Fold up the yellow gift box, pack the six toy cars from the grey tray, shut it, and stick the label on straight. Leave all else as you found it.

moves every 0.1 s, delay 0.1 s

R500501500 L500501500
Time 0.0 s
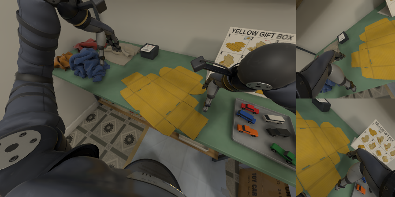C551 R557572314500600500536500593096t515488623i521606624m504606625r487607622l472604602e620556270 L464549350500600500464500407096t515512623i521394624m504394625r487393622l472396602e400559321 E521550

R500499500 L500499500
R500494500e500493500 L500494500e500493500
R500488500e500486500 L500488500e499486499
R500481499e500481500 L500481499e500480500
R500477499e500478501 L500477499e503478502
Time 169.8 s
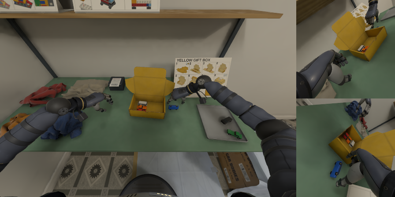C546 R548628364500598520400500501059t515496625i515596626m506544574r490540566l479539560e613583291 L443611344520594527446534423037t515479624i521427626m504428625r488427621l472425610e373590250 E500546

R500522500t500504501i500495501m500500499r500500499l500500499
R500518499t500499499i500504499m500500501r500500501l500500501
R500515499t500501499i500498499
R500509500t500508499i500492499
Rt500510500i500488500
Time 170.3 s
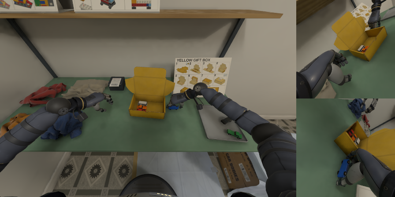C546 R548638364500598521400500501054t515499625i515592625m506544574r490540566l478539560e612587290 L443611344519594527446534423037t515479624i521427626m504428625r488427621l472425610e373590250 E500546

Rt500511500i500494500
Rt500501500
Rt500505500i501492500m500500498r500500498l501500498
Rt500509500i501487500m500500497r500500497
Rt500512500m500500497l501500497
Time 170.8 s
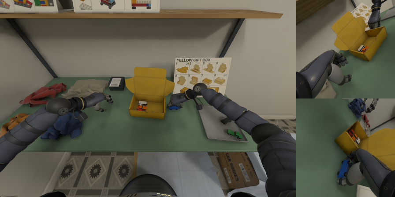C546 R548638364500598521400500501047t515503624i515586625m506544573r490540565l479539559e612588290 L443611344519594527446534423037t515479624i521427626m504428625r488427621l472425610e373590250 E500546

R500499498t500514500i500487500m500500497r500500497l501500497
R500490487500501500500m500500497r500500497
R500483473500502500500m500500497r500500497l500500498
R500487460500504500500t501513500m500500497r500500497l500500498e527489475
R500496452500505500500
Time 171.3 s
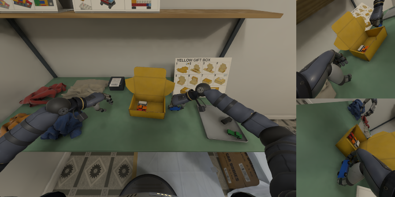C546 R548633354501598521400500504046t515504624i514586625m506544568r490540560l479540555e619585283 L443611344520594527446534423037t515479624i521427626m504428625r488427621l472425610e373590250 E500546

R500500450500505500500m500500497r500501497l500501498
R499502451500504500500
R499505459499503500500m500500497r500501498l500501498
R499509469499503501500
R500513484t500513500m500501498r500501499l500501498
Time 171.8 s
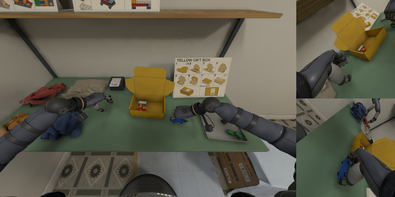C546 R548633332502598521401500511046t515504624i514586625m506544564r490541557l479541552e629581270 L443610344520594527446534423037t515479624i521427626m504428625r488427621l472425610e373590250 E500546

R501515495t500510501i501490500l500501499
R500511500t500503500i500497500m500500501l500500501
Rt500499500i500501500r500499501
Rt500498500i500502500l500499501
Rt500497500i500503500
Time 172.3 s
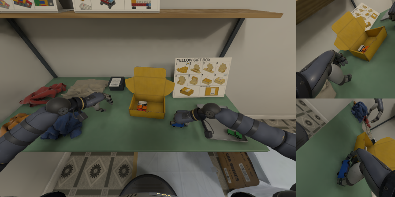C546 R548638329502598521401499512049t515502624i514587625m506544564r490541557l478541552e630582267 L443610344519594527446534423037t515479624i521427626m504428625r488427621l472425610e373590250 E500546

Rt500496500i500504500
Rt500498500i500505500m500500501r500500501l501500501
Rm500499505r500500502l501499504
R500501500499500500500i500504500m500500506r499501505
R501501502491500501500m500500506r499500504l500499502
